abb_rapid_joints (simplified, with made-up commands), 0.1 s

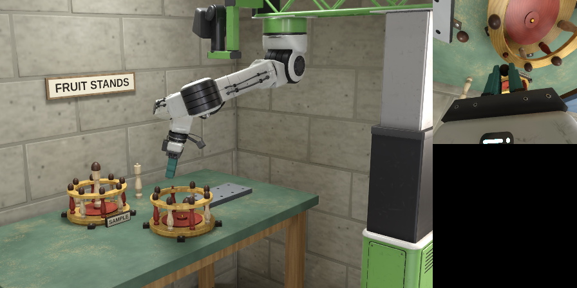R joints -93 81 108 118 -61 -74 -71, 655 222 165, 18 14 -97, -64 77 0, 19. Torso joints 591. Base. Camera -600 1311 625, 67 -71 -21, -73 -68 -1
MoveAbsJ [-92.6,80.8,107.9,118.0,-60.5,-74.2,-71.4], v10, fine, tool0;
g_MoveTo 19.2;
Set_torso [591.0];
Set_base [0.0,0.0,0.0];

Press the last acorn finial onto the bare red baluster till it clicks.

MoveAbsJ [-93.5,80.5,108.6,118.8,-60.0,-74.2,-71.5], v80, fine, tool0;
g_MoveTo 0.3;
